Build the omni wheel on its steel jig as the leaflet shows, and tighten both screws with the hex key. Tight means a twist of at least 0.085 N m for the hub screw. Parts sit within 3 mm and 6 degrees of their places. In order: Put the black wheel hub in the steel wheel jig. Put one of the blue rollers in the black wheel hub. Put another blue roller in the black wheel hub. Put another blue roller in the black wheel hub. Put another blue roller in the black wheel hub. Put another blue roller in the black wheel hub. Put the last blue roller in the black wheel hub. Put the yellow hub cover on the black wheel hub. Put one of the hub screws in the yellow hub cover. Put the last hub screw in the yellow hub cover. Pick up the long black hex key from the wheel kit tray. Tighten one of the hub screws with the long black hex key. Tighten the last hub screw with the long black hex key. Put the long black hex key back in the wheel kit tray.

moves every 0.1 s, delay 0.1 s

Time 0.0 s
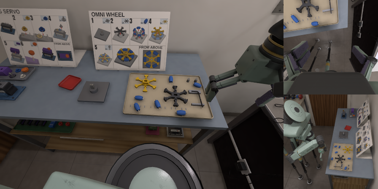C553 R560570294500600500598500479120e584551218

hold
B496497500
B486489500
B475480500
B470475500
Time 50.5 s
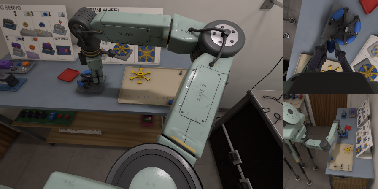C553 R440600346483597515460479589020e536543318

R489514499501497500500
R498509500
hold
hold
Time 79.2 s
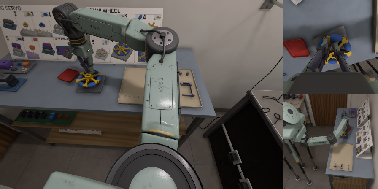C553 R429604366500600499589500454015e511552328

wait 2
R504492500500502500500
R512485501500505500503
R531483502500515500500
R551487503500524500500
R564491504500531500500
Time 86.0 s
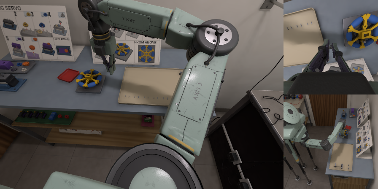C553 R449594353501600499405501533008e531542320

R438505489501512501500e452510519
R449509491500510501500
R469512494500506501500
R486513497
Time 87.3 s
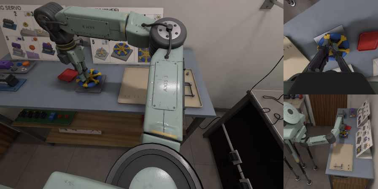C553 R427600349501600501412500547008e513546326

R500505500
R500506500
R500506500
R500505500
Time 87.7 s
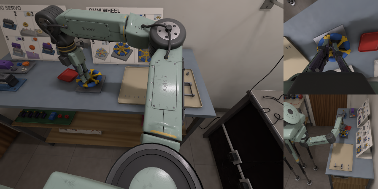C553 R427603349501600501412501547008e513546326

R500505500
R500504500
hold
hold
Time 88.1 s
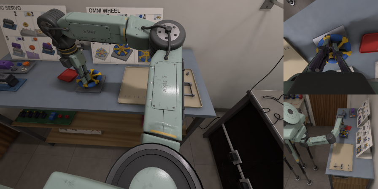C553 R427604349501600501412501547008e513547326

R500501500500500500515
R500501500500500500506
hold
hold
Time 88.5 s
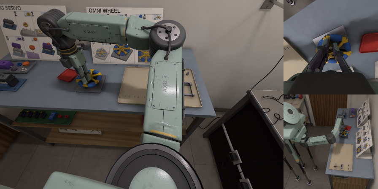C553 R427604349501600501412501547015e514547326

hold
hold
R504493500499497500500
R511486501499491500500
R530484501497477501500
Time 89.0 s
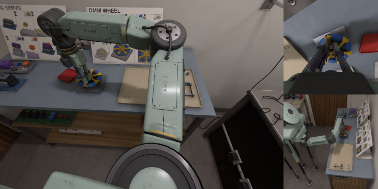C553 R429601349501600501409501542015e515546326

R549487500495462502500
R564493500493452503500
R569497500493447503500e554526488
R571499500492445504500
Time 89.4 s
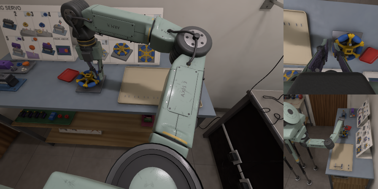C553 R453598349499600493402498480015e536553322

R572500500492444506500
R573501500493445508500
R571502500493446509500
R569503500493447510500
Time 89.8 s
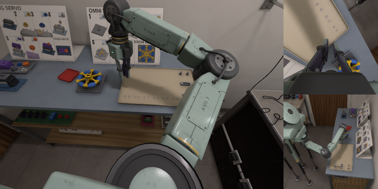C553 R482598350498598482446484418015e555565313

R568504500494448511500e532513474
R567504500494449512500e531495469
R566504499494451512500e527485469
R566505499494451513500e523483470
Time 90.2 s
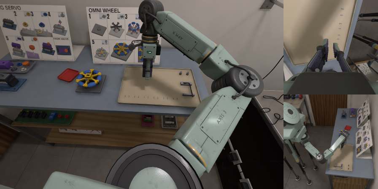C553 R513600350497596471526473407015e568566301

R562506500495453515500e518483473
R563506500495454516500e514483476
R561506500496455517500e510482480
R562508500496455518500e506482485
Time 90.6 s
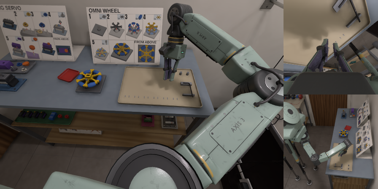C553 R536602350496593463577479439015e575559291

R560512500496456518500e503486490
R556516500496460517500e501492495
R538518500498472512500e500494498
R518517501499486505500e499495498
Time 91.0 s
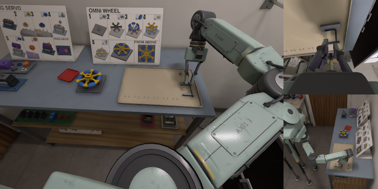C553 R558608350496590456599500490015e576555287

R505510501500494501500e498495500
R501505501
hold
hold
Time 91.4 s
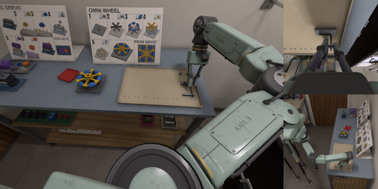C553 R559610350497590456600500493015e575554288

R500503498
R501507496500499500500
R501512495
R500513495
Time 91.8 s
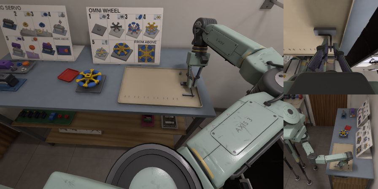C553 R560613349497590456600500494015e576555287

R500509496
R500503498
hold
R500500500500500500485
R500500500
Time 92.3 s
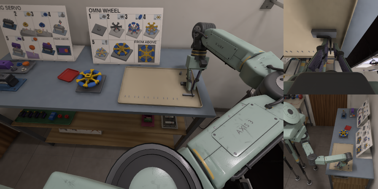C553 R560615348497590456600500494014e577556286

hold
hold
hold
hold
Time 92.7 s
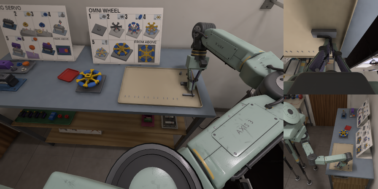C553 R560615348497590456600500494005e577556286

hold
hold
hold
hold
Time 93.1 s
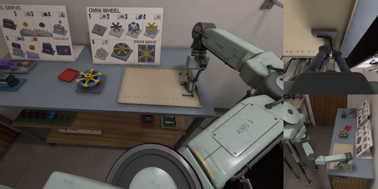C553 R560615348497590456600500494004e577556286

R500495500
R500490500501502500500
R500485502502510497500
R501485504502521494500
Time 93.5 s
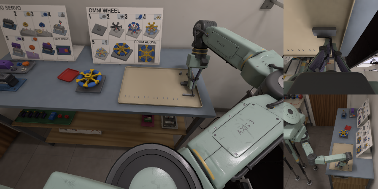C553 R560611348496591458599497484004e577554285

R501487508503536490500
R501491510504548488500
R501494510504553488500e501484488
R502494511503556489500
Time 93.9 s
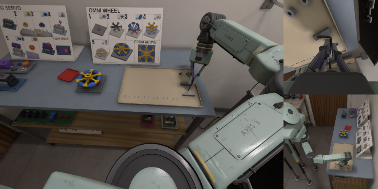C553 R560608352487594467572486432004e577549282

R501494511500556491500
R501495511499557493500
R502495511497558495500
R501494510496558497500e505498488
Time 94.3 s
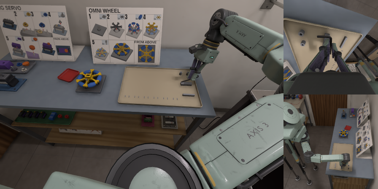C553 R561605357475595483488479403004e577544278

R501494511494558499500e508508488
R501495511493557502500e508508489
R502496511491556504500e506505490
R501495511489556505500e505503490
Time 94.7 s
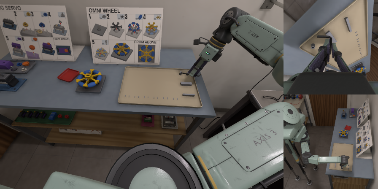C553 R561603361465594496428470437004e580546273

R501495510488555508500
R502495511486556510500e504501489
R502495511485555512500e505505491
R501496511484553513500
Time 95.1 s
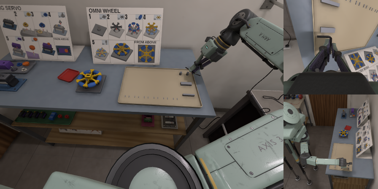C553 R562601366454588512415452521004e582547270

R501496511482552516500
R501495511480551518500
R502496511479550520500e504504493
R502496511478548521500e504505492
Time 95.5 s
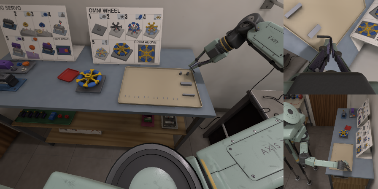C553 R562599370446581523458451576004e582547267

R502496510476548524500
R501496510476545525500
R501499510477541524500
R502502509479536523500
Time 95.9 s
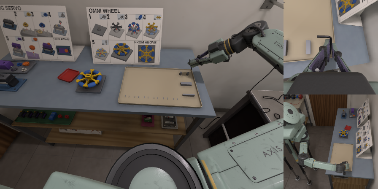C553 R562598374438570535529480593004e583547265

R501506506485525517500
R501508503492512509500
R500506501497505503500
R500502501
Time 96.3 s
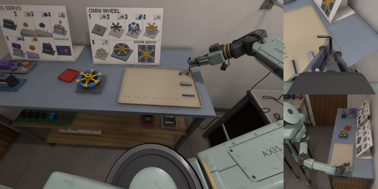C553 R563601376436566540553500585004e583548264

hold
R500500500
hold
R499502500
R497504501501499499500
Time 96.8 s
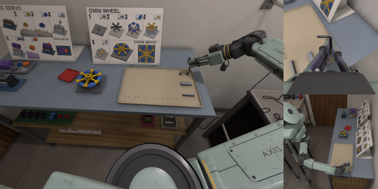C553 R563601376436566540553500585004e583547264

R497505501
R497503501501500500500
R499502500502500502500
R502501499503500505500
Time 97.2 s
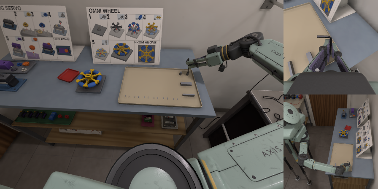C553 R562603376436565541552498585004e584549264

R504501498504500507500
R505501497505500508500
R504502497505500508500
R504503497505500507500
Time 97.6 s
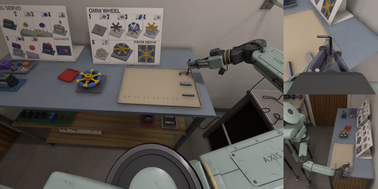C553 R563603375429554545553498585004e587556261

R504503498504500506500
R504503498504500507500
R503504498504500506500
R502505499
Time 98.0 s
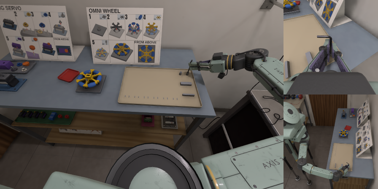C553 R565605374425546548553498585004e589563259

R500505500
R500505500
R500506500
hold
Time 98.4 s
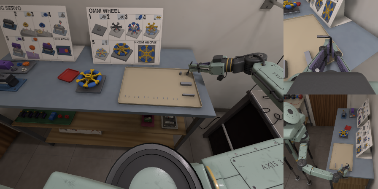C553 R565607374425545548553498585004e589565259

hold
hold
R500500500500500500514
R500500500500500500510
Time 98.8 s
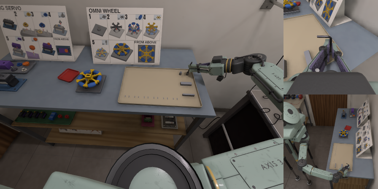C553 R565607375425545548553498585006e589565259

hold
hold
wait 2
R505499496
R511497493500498500500
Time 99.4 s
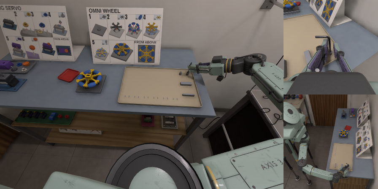C553 R565607374425545548553498585016e589565259

R515491492501491494503
R513485494502482486500
R506479498505472476500
R500475502507465470500
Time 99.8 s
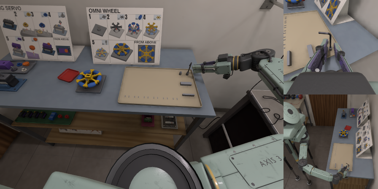C553 R571602371425557533531487594019e586560267

R496476504507461466500
R493480504507461466500
R490485504507461466500
R489488504507461466500
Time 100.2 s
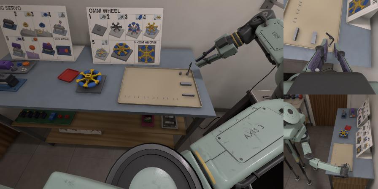C553 R568593373450586505468477592019e575546283

R486493504507461466500e484479510
R486497504507463468500e495494503
R488499503506471475500e502504501
R491499502504480482500e501501500
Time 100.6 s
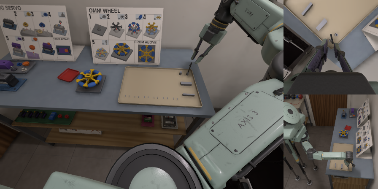C553 R564592374488599498424492564019e572541286

R495500501502489490500
hold
hold
R499503500501500500496
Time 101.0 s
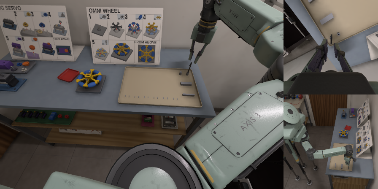C553 R562591374500600500415500553019e571541285

R498506499502500499500
R498507498503501498500e506504493
R499507499503501498500e507508494
R499511499e508513497
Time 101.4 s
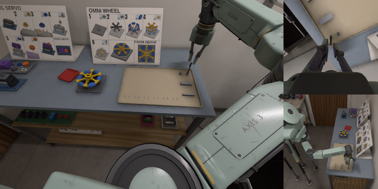C553 R561593374502600503415500553015e573543283

R499516500501500499500e507514499
R500518500
R501516500
R501510500
